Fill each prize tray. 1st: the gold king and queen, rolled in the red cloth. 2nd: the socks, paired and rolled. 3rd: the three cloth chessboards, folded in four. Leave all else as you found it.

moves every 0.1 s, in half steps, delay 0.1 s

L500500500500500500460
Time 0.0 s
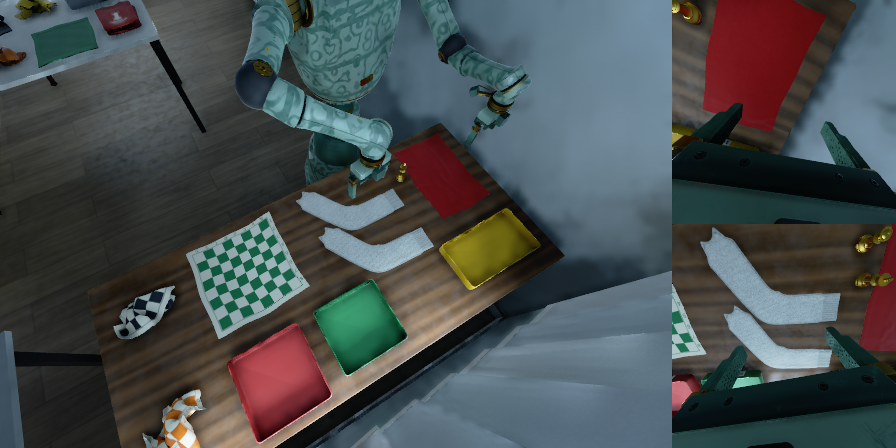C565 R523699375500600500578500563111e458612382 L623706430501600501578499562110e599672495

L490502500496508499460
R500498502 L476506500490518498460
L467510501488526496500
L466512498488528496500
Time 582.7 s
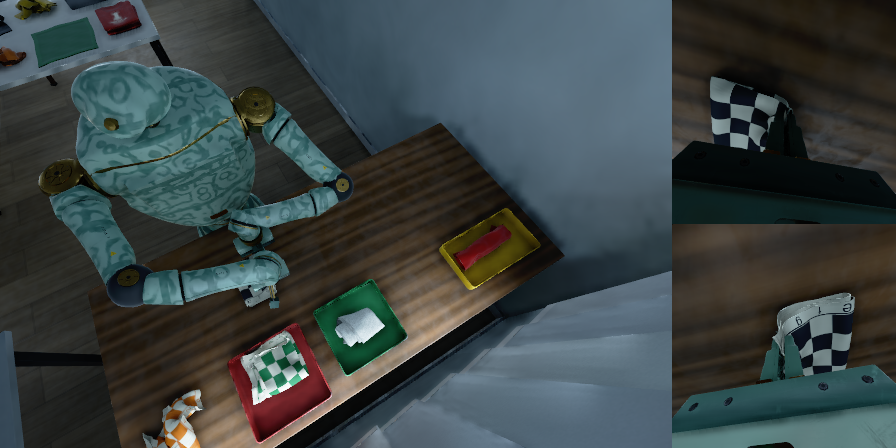C565 R446740311488599511414495450005e386663287 L436741333501600492587503550004e500692369

R493482493507500497500 L493486495501500496500
hold
hold
hold
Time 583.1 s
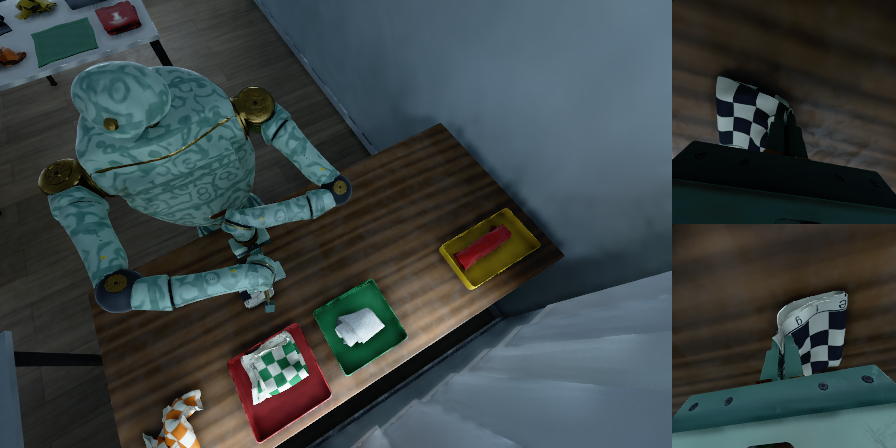C565 R445738310489598514414498450005e384662286 L435739332503600492587501550004e499690366

hold
hold
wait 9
R492478488500510498500 L492478488498508498500
R482456475499518496500 L484456475497518493500
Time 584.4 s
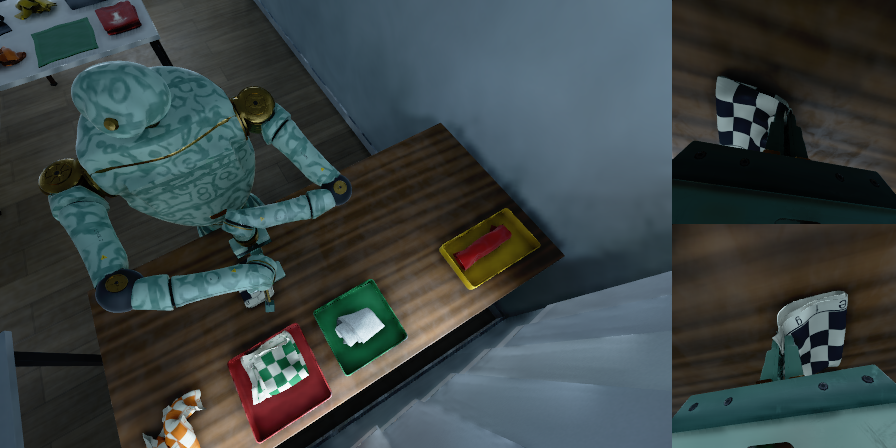C565 R445737310490598514412498452005e383661285 L435738331503600491588501548004e499689365

R479448468499516496500 L481448470495516493500
R481450470500510498500 L485450471495508495500
R483452469498508498500 L491452472494508497500e487468471
R481452466496510497500 L489454472492510497500e488474476
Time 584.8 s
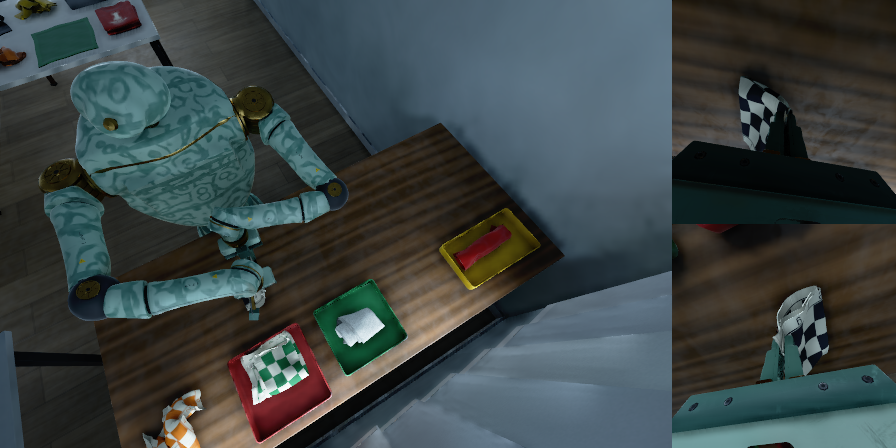C565 R441726303494599514408500460005e375654280 L431727325506599487592499540004e495680356

R479454468496512497500 L489456472491512494500
R479454466496514497500 L489456472491514494500
R481456466496514497500 L491456470492514497500
R481458466496516497500 L495458471492516497500
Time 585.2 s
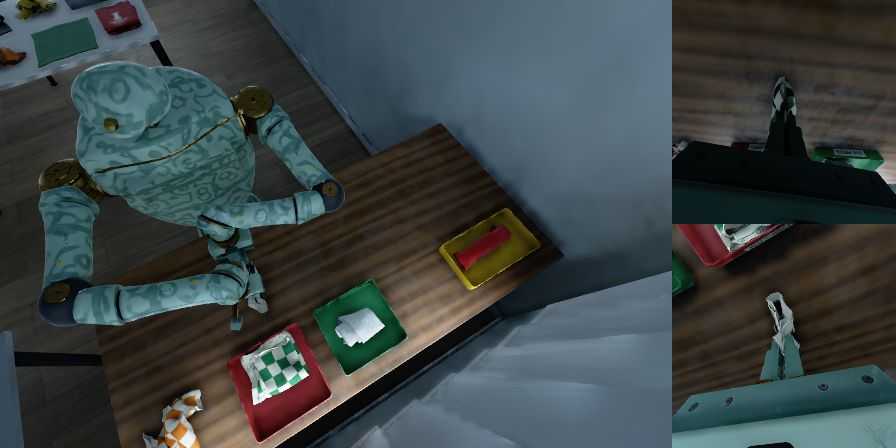C565 R436716295498599512405502469005e367648277 L429718318508598480595499531004e493674351

R485462467495522495500 L503462472491522494500
R489468468493528495500 L511468473491528492500e502500502
R491472470493530493500 L516472474493530491500e505508507
R491472470493532493500 L518472475493530491500
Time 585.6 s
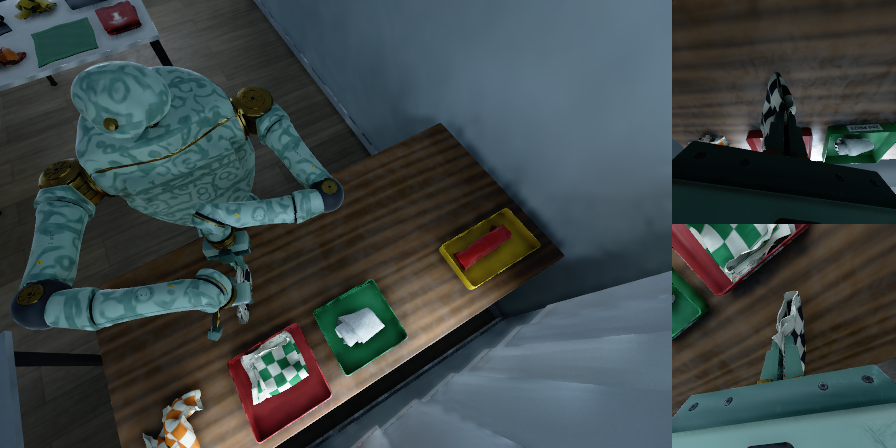C565 R434710289503600508401504485005e362645276 L430711313508596474599496515004e493672351

R491472470493532491500 L517472472493530491500
R491472470493530491500 L517472470493532491500
R491470472493530491500 L517472470493532491500
R492472472493532491500 L519472471492530488500
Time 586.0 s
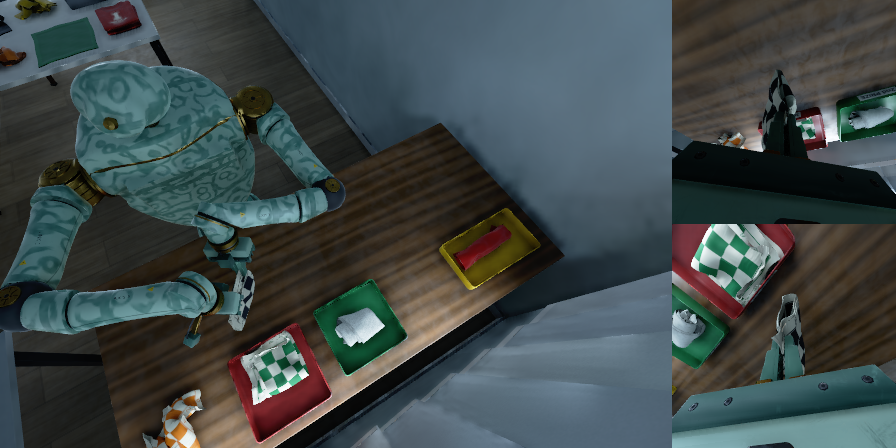C565 R432704282511599501401511508005e355642274 L434705306507594468599489492004e494673352

R497480471492530488500 L522480467492530487500e499520504
R501488470492530487500 L524486464492530487500e497532506
R503490468492530487500 L527492462492528487500
R505492470492528487500 L529492460490528484500
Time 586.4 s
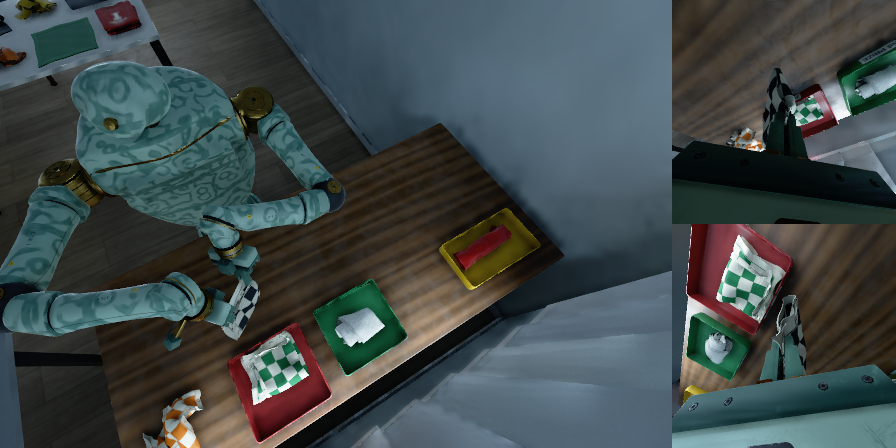C565 R432700276519598493407520529005e349642273 L439701299508592461593480471004e494676353

R505492470492528485500 L529490460490528484500
R505492470492528485500 L527492460492528485500
R505492470493528483500 L527492458493528483500e486532502
R505492472493528483500 L529492458493528481500
